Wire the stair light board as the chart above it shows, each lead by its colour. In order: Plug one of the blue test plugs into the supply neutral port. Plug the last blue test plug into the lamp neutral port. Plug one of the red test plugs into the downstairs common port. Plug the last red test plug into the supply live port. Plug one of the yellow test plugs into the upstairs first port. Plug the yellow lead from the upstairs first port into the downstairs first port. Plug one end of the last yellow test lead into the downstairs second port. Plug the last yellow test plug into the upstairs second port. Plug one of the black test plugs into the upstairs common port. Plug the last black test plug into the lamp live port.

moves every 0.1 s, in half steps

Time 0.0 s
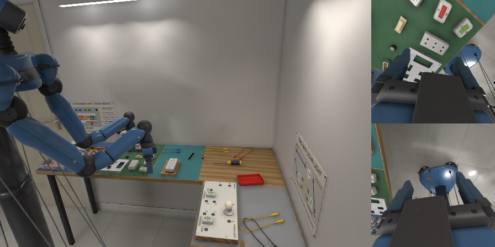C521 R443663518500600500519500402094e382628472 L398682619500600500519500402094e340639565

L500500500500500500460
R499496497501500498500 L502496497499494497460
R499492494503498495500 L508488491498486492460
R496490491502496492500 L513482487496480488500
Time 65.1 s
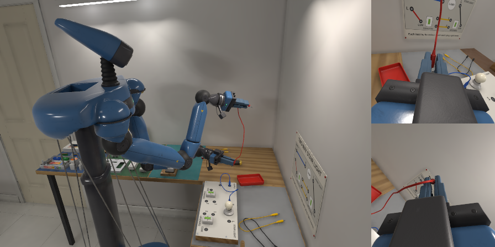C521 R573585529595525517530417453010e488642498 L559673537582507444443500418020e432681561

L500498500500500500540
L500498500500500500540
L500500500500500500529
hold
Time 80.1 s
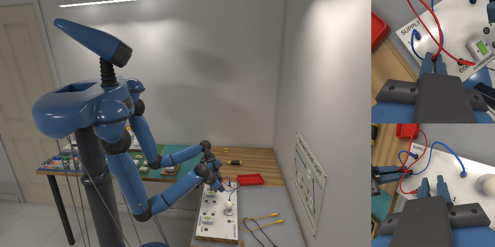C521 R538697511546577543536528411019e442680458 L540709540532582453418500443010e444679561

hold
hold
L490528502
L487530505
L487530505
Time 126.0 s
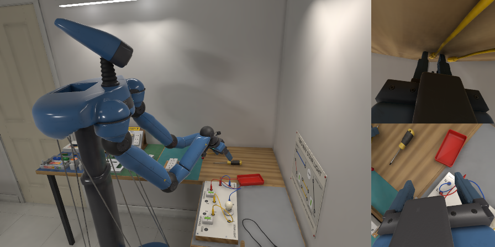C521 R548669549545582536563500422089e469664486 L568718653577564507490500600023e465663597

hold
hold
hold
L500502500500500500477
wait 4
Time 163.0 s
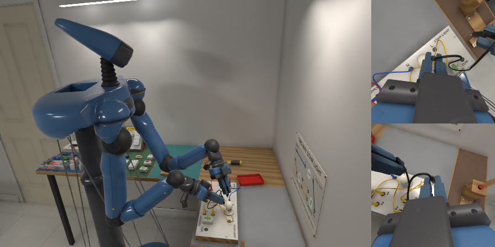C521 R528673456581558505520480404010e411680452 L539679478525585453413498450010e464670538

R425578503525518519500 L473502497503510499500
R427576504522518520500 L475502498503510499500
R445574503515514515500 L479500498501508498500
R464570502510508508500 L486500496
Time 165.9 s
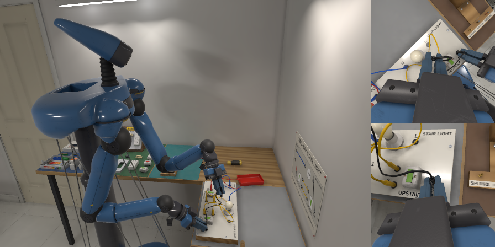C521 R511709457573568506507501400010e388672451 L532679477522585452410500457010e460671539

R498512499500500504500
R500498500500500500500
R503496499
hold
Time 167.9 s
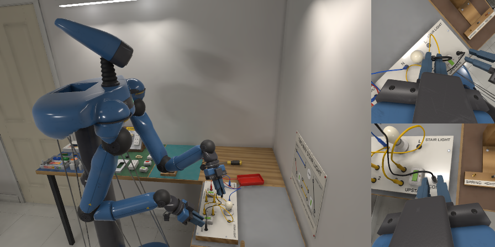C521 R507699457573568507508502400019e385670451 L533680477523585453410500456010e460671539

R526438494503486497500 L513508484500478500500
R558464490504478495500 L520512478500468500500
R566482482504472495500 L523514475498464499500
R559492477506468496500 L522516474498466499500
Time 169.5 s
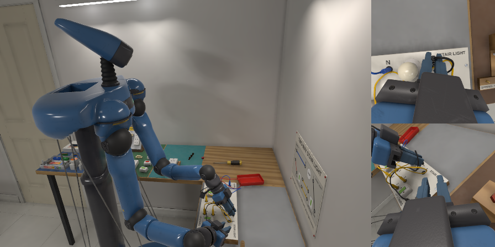C521 R532690438559544568570516430019e436681446 L545701468549584476457500410010e457671532

hold
hold
hold
L493510495501500503500
L488520493502500505500
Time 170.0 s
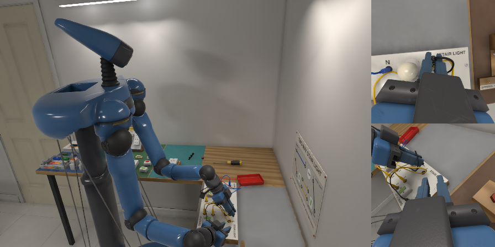C521 R532690438559544568570516430019e436681446 L545702468548584476457500410010e457671532

L487520495
L486514498
L483508504
L481502503
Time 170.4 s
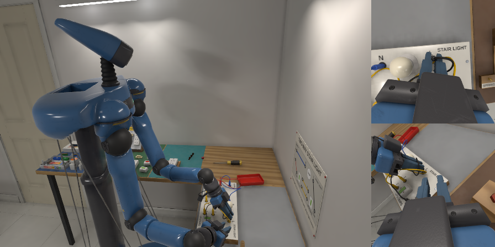C521 R532690438559544568570516430019e436681446 L542705468547585477457499410010e455672533

L479500498
L476500494
L477500493
L483498493
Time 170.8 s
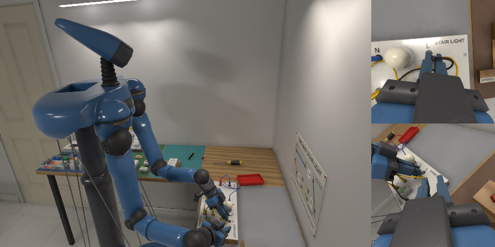C521 R532690438559544568570516430019e436681446 L537705467547585477457500410010e452673534

L501496498
L515498506
L522498509
L520498508
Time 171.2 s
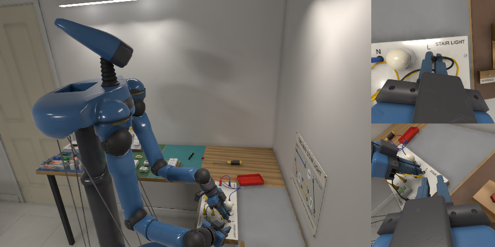C521 R532690438559544568570516430019e436681446 L539705468547585477457499410010e454672533

L511498505
L504502502
L500508500
L500514500
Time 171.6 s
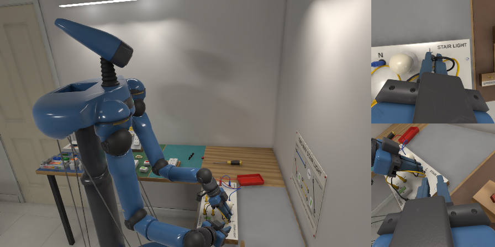C521 R532690438559544568570516430019e436681446 L540706468547585477457499410010e454672533

L499510502
L498506499
R500500500
hold
L498506499
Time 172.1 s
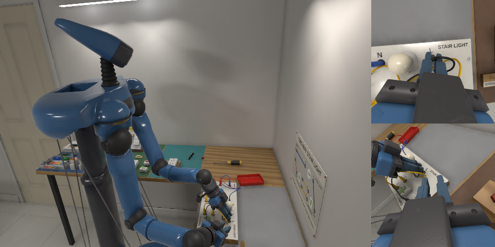C521 R532690438559544568570516430019e436681446 L540706468547585477457500410010e454672534

L497514501501500503500
L497522503503500503500
L494530504502500505500
L493534506504500506500
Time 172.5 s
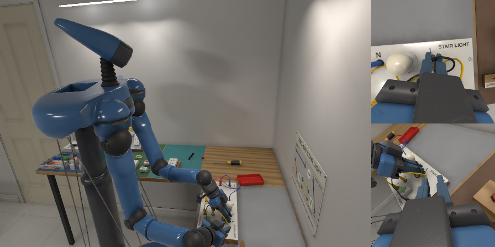C521 R532690438559544568570516430019e436681446 L540708468547585477457500410010e454672534

L493534506
hold
L493526506503500508500
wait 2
L497512503502500505500
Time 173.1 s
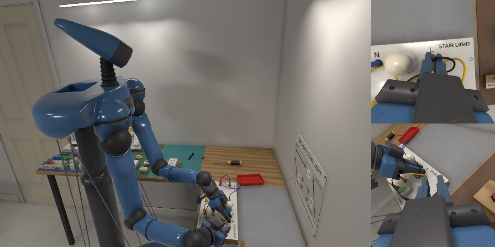C521 R532690438559544568570516430019e436681446 L540709468547585477457500410010e454672534

L500500500499500502500
L500496500
hold
L500496500500500500500
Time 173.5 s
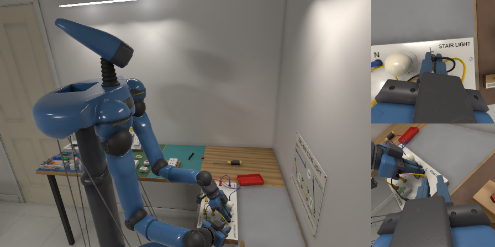C521 R532690438559544568570516430019e436681446 L540709468547585477457499410010e454672534

hold
hold
L500496500500500500510
L500496500500500500509
hold
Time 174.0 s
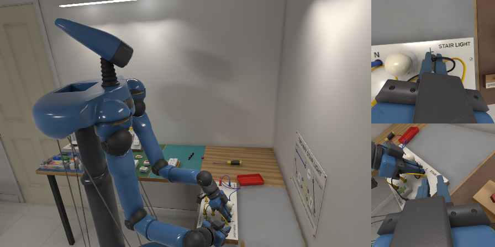C521 R532690438559544568570516430019e436681446 L540709468546586477457500410011e454672534

hold
L497500501
hold
R496498498 L497498501
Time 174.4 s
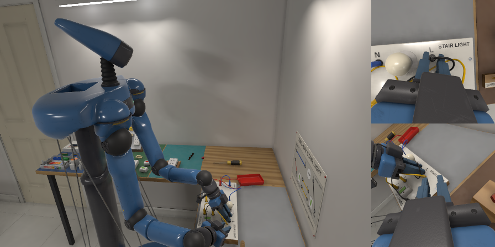C521 R532690438559544568570516430019e436681446 L540708468547585477457500410019e454672534

R485488485 L489478506
R474478470 L478452512
R469472461499500502500 L468430519501500498500
R473470461497500503500 L467416527
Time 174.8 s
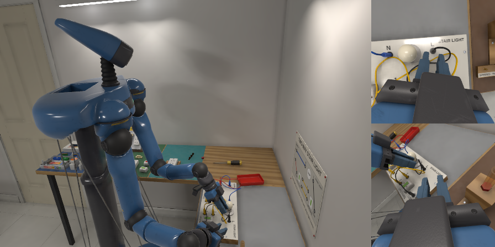C521 R526685431558545568569516430019e436681445 L535696472547585477457500410019e452673535

R498472480493502506500 L474416546501502498500
R524478504490502509500 L488426566499502497500
R540484519489502511500 L505446587499502497500
R547484522489502511500 L518464598497502497500
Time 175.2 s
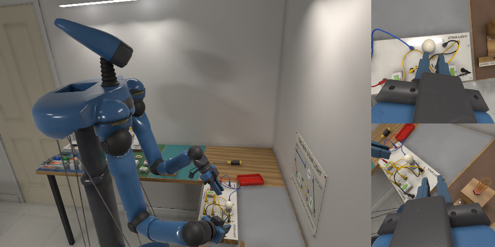C521 R532681432556553563567516427019e441680442 L534682487549584476455500411019e450675540

R547484522490502509500 L522474602497502497500
R545484521490504509500 L524480603498502495500
R546486524490504509500 L523478601498502495500
R546486526490504509500 L522478598500502496500
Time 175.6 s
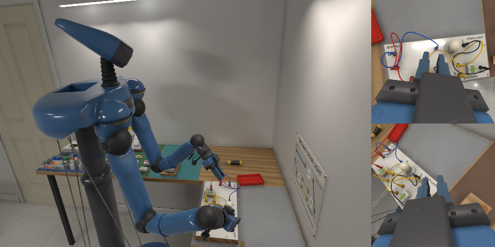C521 R542677437553562558564515425019e449678440 L539677510551581473453499411019e449677549

R543488522490504509500 L521480589500502496500
R538490518491502507500 L518484577498502495500
R529490514493502506500 L513488562
R519492512496502505500 L511490546499500497500
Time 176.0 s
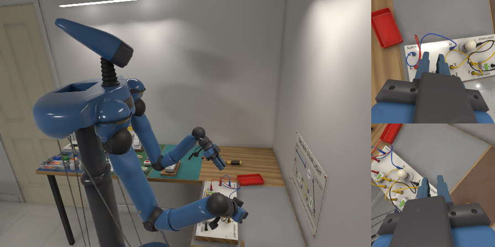C521 R550675441551568552562513422019e457676439 L542673526553579471452500412019e450677554

R510496506 L505494524
L501498507
hold
hold
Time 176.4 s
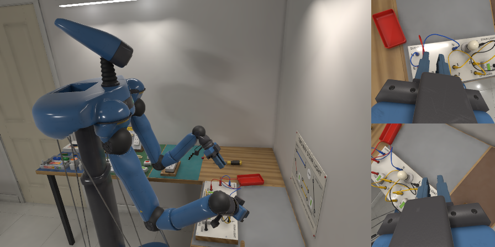C521 R551675441551569552562513422019e458675439 L543673528554579471452500412019e450677555

hold
hold
hold
hold
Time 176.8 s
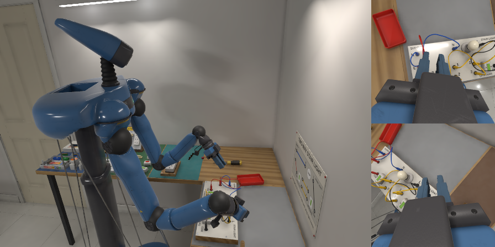C521 R551675441551569552562513422019e458675439 L543673528554579471452500412019e450677555

hold
hold
hold
hold
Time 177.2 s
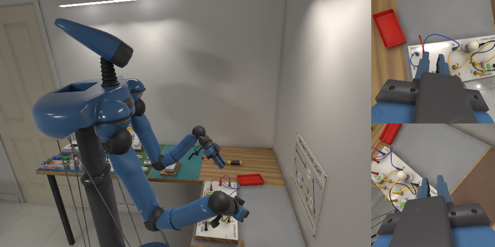C521 R551675441551569552562513422019e458675439 L543673528554579471452500412019e450677555

done
